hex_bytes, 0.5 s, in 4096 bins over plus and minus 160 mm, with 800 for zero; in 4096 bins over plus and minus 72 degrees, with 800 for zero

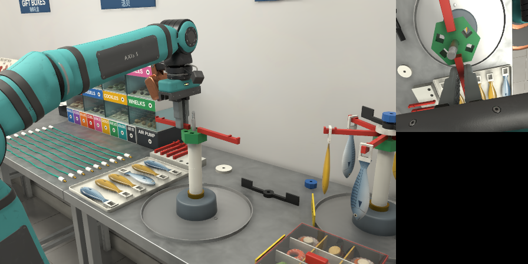R -51 277 937, 1 100 0, -67 1 -74, 9. Base. Camera 528, -1 31 95, 100 3 0

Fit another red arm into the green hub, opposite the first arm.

80280680C800800800C27800800800
